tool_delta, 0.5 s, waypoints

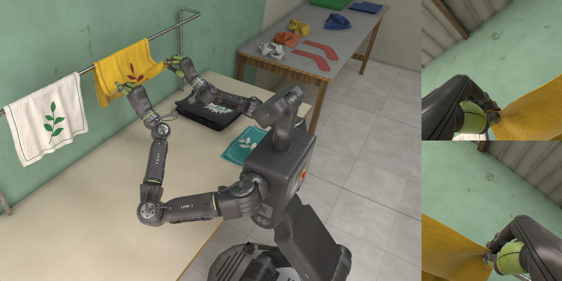R -164 700 1366, -89 1 46, -1 -100 1, 0, tips 16 40 125, 22 51 126, 8 50 126, -13 47 122, -28 49 110. L -301 698 1156, -78 0 63, 0 100 0, 0, tips 15 -42 124, 21 -51 126, 5 -48 126, -12 -47 121, -28 -88 110. Base. Camera 1968, 2 63 77, 100 -3 0

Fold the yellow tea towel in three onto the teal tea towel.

R501587496525500499500t504539478i497476488m497488493r500500500l500500500 L501412494475501500500t506463479i498523489m500512493r500500500l500499500 B500500500
